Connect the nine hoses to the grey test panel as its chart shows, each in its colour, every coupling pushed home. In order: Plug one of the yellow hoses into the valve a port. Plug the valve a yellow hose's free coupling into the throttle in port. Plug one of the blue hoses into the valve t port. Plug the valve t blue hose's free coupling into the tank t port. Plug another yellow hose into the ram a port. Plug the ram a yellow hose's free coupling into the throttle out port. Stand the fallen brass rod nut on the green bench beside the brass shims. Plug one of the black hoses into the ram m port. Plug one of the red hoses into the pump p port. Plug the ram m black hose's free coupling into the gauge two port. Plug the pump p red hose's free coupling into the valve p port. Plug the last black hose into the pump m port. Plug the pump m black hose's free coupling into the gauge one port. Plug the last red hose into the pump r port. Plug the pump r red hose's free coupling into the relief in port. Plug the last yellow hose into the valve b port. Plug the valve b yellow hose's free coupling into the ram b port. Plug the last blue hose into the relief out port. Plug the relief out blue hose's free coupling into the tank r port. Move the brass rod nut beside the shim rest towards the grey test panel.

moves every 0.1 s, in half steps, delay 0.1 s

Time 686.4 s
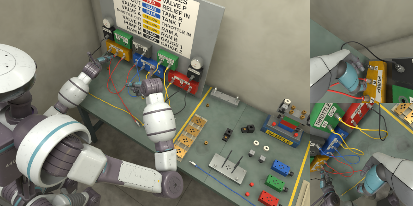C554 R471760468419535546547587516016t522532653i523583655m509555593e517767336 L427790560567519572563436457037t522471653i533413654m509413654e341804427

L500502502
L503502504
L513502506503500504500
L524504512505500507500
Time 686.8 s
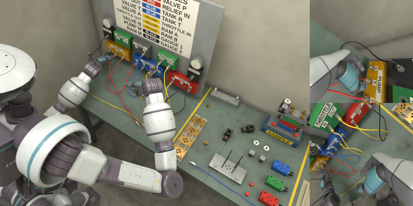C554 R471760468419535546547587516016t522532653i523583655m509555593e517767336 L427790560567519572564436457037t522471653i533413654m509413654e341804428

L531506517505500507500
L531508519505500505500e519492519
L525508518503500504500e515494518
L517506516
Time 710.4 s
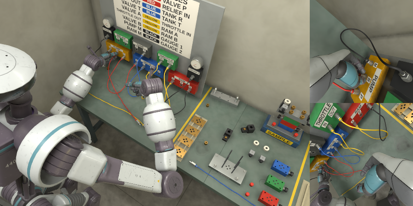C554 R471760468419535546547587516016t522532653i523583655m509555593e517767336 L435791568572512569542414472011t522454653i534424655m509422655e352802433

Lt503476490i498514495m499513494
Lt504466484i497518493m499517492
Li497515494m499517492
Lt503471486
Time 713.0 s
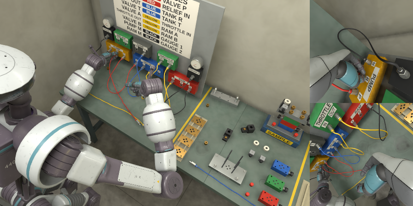C554 R470760468419535546547587516016t522532653i523583655m509555593e517767336 L436790570571513569545416470001t523448651i534428653m507425653e354801435

L511504518
Le502494514
L513504518500500498500
hold
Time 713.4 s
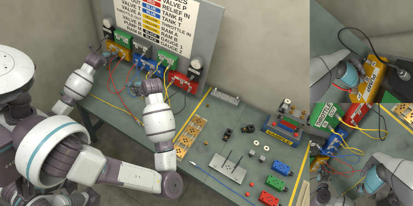C554 R470760468419535546547587517016t522532653i523583655m509555593e517767336 L436790570572513569543414472001t522448651i534428653m507425653e354801435

L511504517
L508504513
L503504508
L500504502
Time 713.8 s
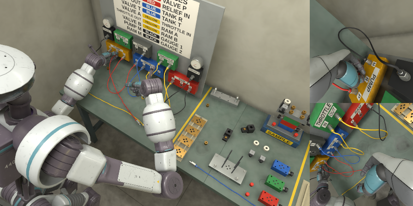C554 R470760468419535546547587517016t522532653i523583655m509555593e517767336 L436790570571513569542414472001t522449651i534428653m507425653e354801435

L497504496
L497504496
hold
hold
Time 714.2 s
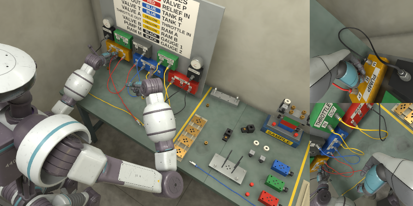C554 R471760469419535546547587516016t522532653i523583655m509555593e517767336 L436790570572512569542414472002t522449651i534428653m507425654e354801434

Rt500499500i500502500
Rt500490502i499513502
Rt499473502i498530501
Rt500462500i499539498
Rt500465497i500531496
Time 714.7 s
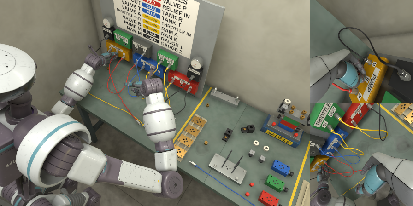C554 R471760468419535546547587516035t521521655i522598657m509555593e517767336 L436790570572512569542414472002t522449651i534428653m507425654e354801434

hold
hold
hold
Ri500501500
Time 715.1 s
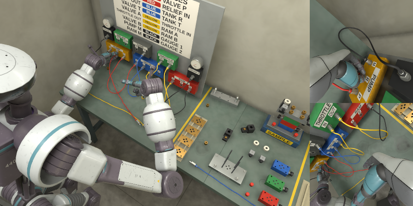C554 R471760468419535546547587516083t521488652i522629653m509555593e517767336 L436790570572512569542414472002t522449651i534428653m507425654e354801434

L500500500500500500500
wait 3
Rt500507501i500497501 L498502498t502482493i498509497m501510496
Rt500511501i500494501 L497504496t500497499i500502499m500502499
Rt500513501i500491501 Lt500501500i500499500m500499500
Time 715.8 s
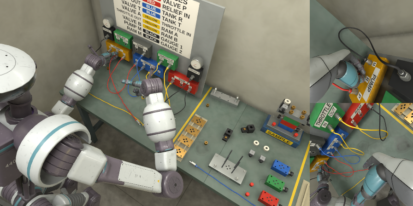C554 R471760468419535546547587516079t521491653i522626654m509555593e517767336 L436790570572512569542414472002t523449651i534428654m508425654e354801434

Rt500511500i500490500 L498502498
Rt500510500i500490500 Li499499500m500499500
R500500500500500498500t500510500i500490500 L496500499t500500499
R500502498501500492500t500509498i500490500 L479492495t500503500i500496500m500496500
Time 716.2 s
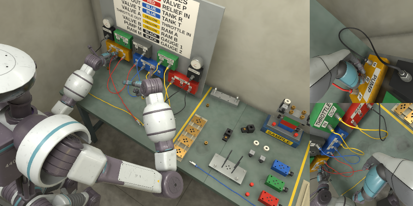C554 R471760468419535546547587516058t522505653i522612655m509555593e517767336 L436791570572512569542414472007t523452652i534426654m507423654e354801433

R501506494501500484500t501511492i500490494 L458482491500502500500t499512500i500491500m501491499
R500510490502500473500t502512484i501490488 L436472478498510502500t499516501i500490500m501490499e435508498
R500512490501498467500t502510483i502491484 L423468462497518505500t499512501i500494501m502494500e407506499
R500516490502498463500t501507488i502491486 L419468448497528505500t500505501m501499501e386502498
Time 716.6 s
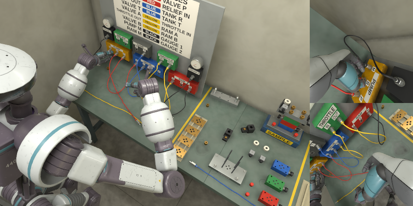C554 R471763467424546547559579517035t523521642i523597646m509555593e519765336 L426787566574514565542414471029t522465652i534417654m508413654e347803433

R500516490502498461500t500507495i502491493 L424468441497534505500m501503501e374496500
R500520488502498461500t500506498i501490497 L427472437497538507500i500501500m500504500
R502518488502498463500t500503499i500497499 L429470434497540507500m500503500
R502518488500498464500t500504500i500497500 L430474430495542507500
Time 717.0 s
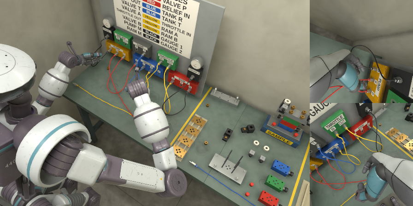C554 R472767465439564546578559520021t524529633i525586635m509555593e521762335 L410781552587518546537415464031t522467653i534416655m509416654e323802432

R500518488500496462500t500498500i500496500m500500499 L432478428495540507500e378468497
R500520488498494462500t501502499i501492498m500500497 L435484421497540509500
R500522488498494462500t500501500i500499500m500499500 L444488416497540509500
R502522488498494464500t500501500i500501500 L470494414495540509500
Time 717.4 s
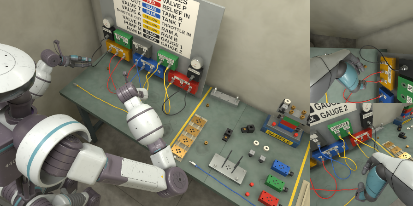C554 R473772462458579545591535523017t524530633i526580634m509555591e522761336 L397777535595525520531416456030t522467653i534417655m509417654e298796430

R502522488498492464500t500502501i500503501 L499496415493540509500
R502524488496492464500t500502500i500502500e506494511 L532498422493540509500
R500526488492490465500m500501500e506492513 L557498428495538509500
R502526489490488465500e504492514 L576498433495538509500
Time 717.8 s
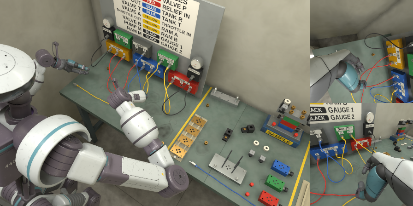C554 R474777459478589541595510529015t524533633i526583635m509554593e523760337 L399776516595531492524416452030t522467653i534417655m509417654e286791430

R502524489489486467500e504492512 L585496438495538509500
R502528488485486470500e506492511 L589498439495538509500
R502526488483484472500e506490515 L591496439495536507500
R502526489481482473500e508488515 L591496439495536509500
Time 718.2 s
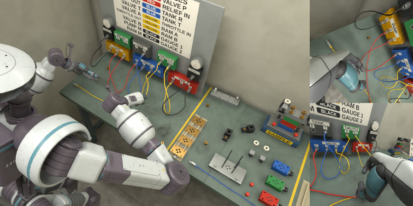C554 R476783456497595532592490539016t524533633i526584635m509555593e524758340 L416775501587536467516415449030t522467653i534417655m509417654e292789442

R504528487479482473500 L591498437495536509500
R508532485481482473500 L587494439495534509500
R508548476482484475500 L582498442495532507500
R513564466487488482500e505494469 L566496455497526505500
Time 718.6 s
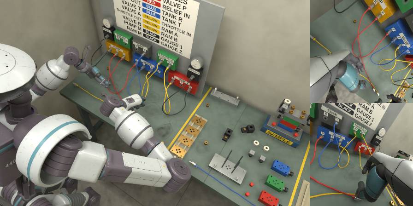C554 R477789453512597520583479551016t524533633i526584635m509555593e525756342 L433775489576540448510414449030t522467653i534417655m509417654e308789454

R518574459492492491500e504494451 L546498468499518504500e540488534
R516566461495496497500e502496449 L524498484498510502500e514486526
R512546472e500498464
R506522487
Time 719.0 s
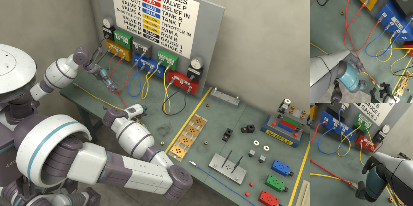C554 R481804444520597514578476558016t524533633i526584635m509555593e526755334 L443775481566541436505414450030t522467653i534417655m509417654e317787461

R501508496
hold
hold
hold
hold
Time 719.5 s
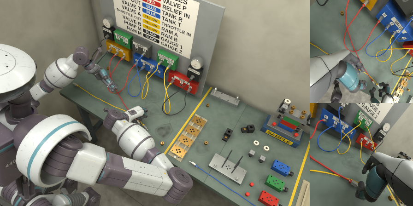C554 R482806443519597514578476558016t524533633i526584635m509555593e526755332 L443775482566540437505413450030t522467653i534417655m509417654e317787461

hold
R498498500
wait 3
Lt500502501i500498501m500501500
Lt499511503i498487503m499510493
Lt499527502i494470502m498523473
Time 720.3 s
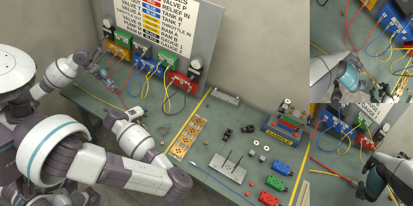C554 R481805443519597514578476558016t524533633i526584635m509555593e526755332 L443775482566540437505413450031t522467653i534416655m509417654e317787461

Lt500538499i490462498m499525454
Lt501535496i492469495m501517455
Li494483495m501506471
Li497494498m501502488
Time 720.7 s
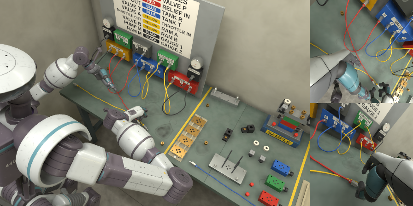C554 R481805443519597514578476558016t524533633i526584635m509555593e526755332 L443775482566540437505413450067t521499655i526381656m507443616e317787461

Lm500500493
Lm500499495
Lt500493502i500502501
R500504500 Lt500490501i500505501m500500499
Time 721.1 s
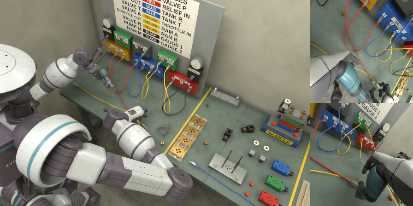C554 R481805443519597514578476558016t524533633i526584635m509555593e526755332 L443775482566540437505413450085t522514652i522370653m508446594e317787461

R498508500 Lt500487501i500507502
R496510501 Lt499489500i499509501
R496512501 L500500500502500500500t499489500i499510501
R496512501 Lt500489500i500510500
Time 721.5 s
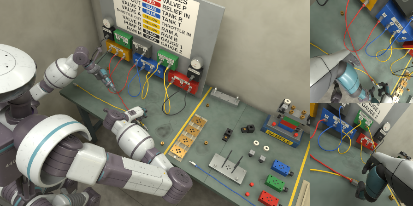C554 R481806443519597514578476558016t524533633i526584635m509555593e525756332 L443775482566540437505413450070t522502653i522376654m508446593e317787461

R496512501 Lt500489500i500510500
R498510500502500500500 Lt500489500i500510500
R498512500 Lt500489500i500510500
R500512500 Lt500490500i500510500
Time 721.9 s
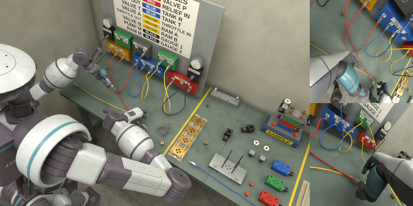C554 R480809443520597515578476558016t524533633i526584635m509555593e525757332 L443775482566541437505414449047t521487653i521392655m508446593e317787461

R500512500 Lt500491500i500510500
R498512500 L500500500498500500500t500492500i500511500
R498512500 Lt500492500i501511500
R500512500 Lt500492500i501511500
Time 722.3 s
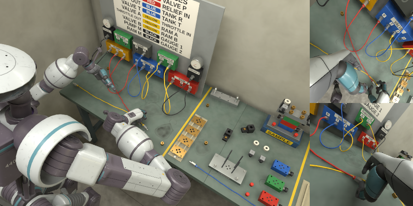C554 R480812443520597515578475558016t524533633i526584635m509555593e524758331 L443775482566541437505414450029t521475653i521405655m508446593e317787461

R500510500e500498502 Lt500498500i501506500
R500512500e501498504 Lt500497500i500505500
R500512500 Lt501496499i501507499m500500499
R500512500 Lt500501500i500502500m501500500
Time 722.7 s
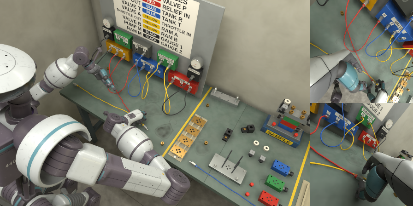C554 R480814443520597515578475558016t524533633i526584635m509555593e524758331 L443775482566540437505414450019t521469653i523415655m508446593e317787461

R500510500 Lt500499500m500500501
R500500500 Lm500500501
Lt500499500
hold
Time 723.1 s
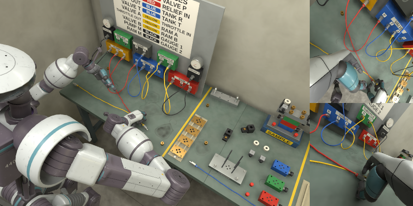C554 R480815443519597515578476558015t524533633i526584635m509555593e523759331 L443775481566540437505414450016t521468653i523417655m509446593e317787461

hold
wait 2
R502500500500502500500i500499500
Rt500504500i500496500
Rt500505500
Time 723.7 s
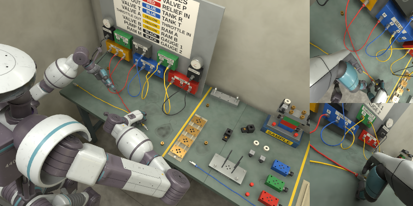C554 R480815443519597515578476558016t524533633i526584635m509555593e523759331 L443775482566540437505414450016t521467653i523417655m509446593e317787461

Ri500496500
R498500500500498500500i500496500
Ri500496500
R500500500t500501500i501495500
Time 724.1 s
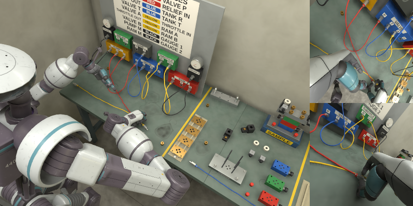C554 R480815443519597515578476558009t524537633i526579635m509555593e523759331 L443775482566540437505414450016t521467653i523417655m509446593e317787461

Rt500502500i501495500
Rt500503500i500496500
Rt500504500i500496500
Rt500504500i500496500
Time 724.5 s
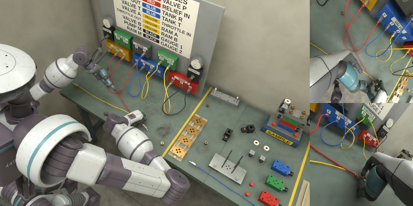C554 R480815443519597515578476558004t524540633i527573635m509555593e523759331 L443775482566540437505414450016t521467653i523417655m509446593e317787461

Rt500499500i500499500
Rt501503498i501496498m500500498
Rt501507496i501493496m500499496
Rt501510495i502491495
Rm500500496
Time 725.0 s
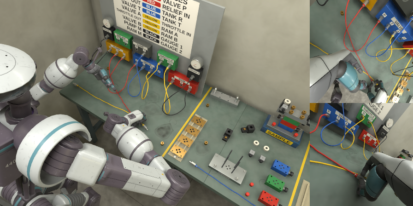C554 R480815443519597515578476558002t524540633i527572635m509555592e523759331 L443775482566540437505414450016t521467653i523417655m509446593e317787461

Rt501511495i502489495m500500496
Rm500500496
Rm500500496
R500498500
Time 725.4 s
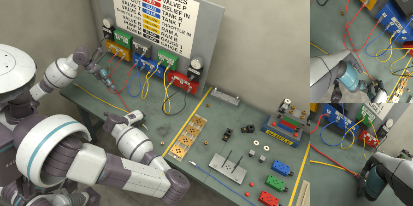C554 R480815443519597515578476558002t524541633i527572636m509554586e523759331 L443775482566540437505414450016t521467653i523417655m509446593e317787461

R500486500m500500496
R500470502
R497454507504494497500m500500497
R492444511507488495500m500501498e515478504
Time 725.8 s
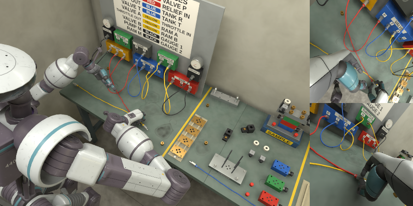C554 R480812443519597515578476558002t524541633i527571636m509554581e524758331 L443775482566540437505414450016t521467653i523417655m509446593e317787461

R487438518509482494500e517474503
R485440523511478494500e516474499
R485452523513476492500e515476492
R485464521515474492500e514478486
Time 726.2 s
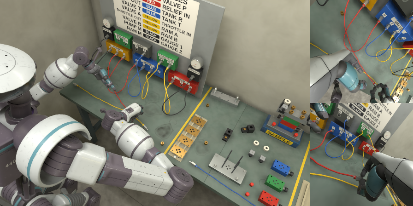C554 R478799447521595524569469565002t523541633i527571636m509555579e527753332 L443775482566540437505413450016t521467653i523417655m509446593e317787461

R487474520515474494500e511478480
R487482520515474494500e511480478
R487484520515474494500e509480478
R489488518515476494500e509480478
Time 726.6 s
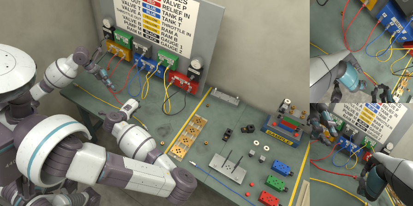C554 R475793453521590537554458573002t523541633i527571636m509555579e530749329 L443775482566540437505414450016t521467653i523417655m509446593e317787461

R491488518515476492500
R489488520515474492500
R489488520513474494500
R491488520513474494500 L502502498
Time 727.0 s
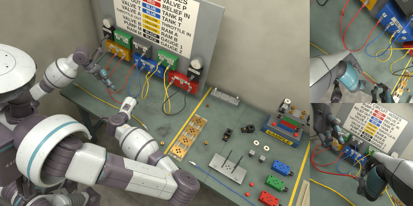C554 R472790457518585550537447576002t523541633i527571636m509555579e531745325 L443775482566540437505413450016t521467653i523417655m509446593e317787461

R491488520515474494500 L515506490
R491488520515474494500 L531514477
R491488520515476494500 L547520464
R491490520513476494500e505486493 L554526459
